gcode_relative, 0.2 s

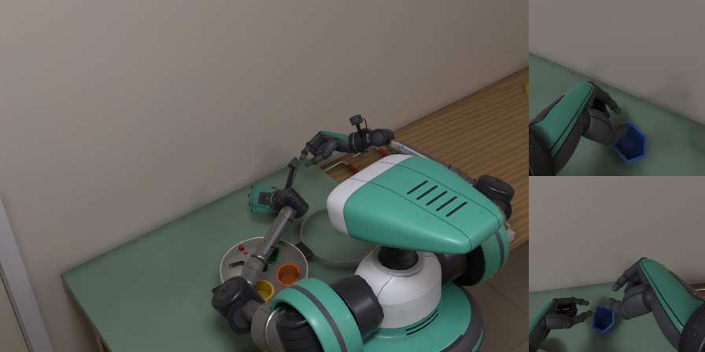R 622 -244 1000, 16 83 -53, 98 -19 1, 5, tips 15 32 124, 16 62 126, 6 43 74, -10 40 66, -21 39 60. L 633 -119 923, 45 -55 -70, -77 -64 0, 11, tips 15 -28 124, 16 -65 126, 6 -44 74, -10 -40 66, -21 -39 59. Base. Camera -604 763 2286, 62 -44 -65, -59 -81 -2

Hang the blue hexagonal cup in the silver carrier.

T1 G91 G1 X0.0 Y0.0 Z0.0 A0.0 B0.0 C0.0 S5.4
T2 G91 G1 X5.0 Y-6.8 Z-12.7 A0.0 B0.0 C0.0 S6.0
T2 M100 (thumb) -0.4 -3.7 0.0
T2 M100 (index) 0.1 4.8 0.0
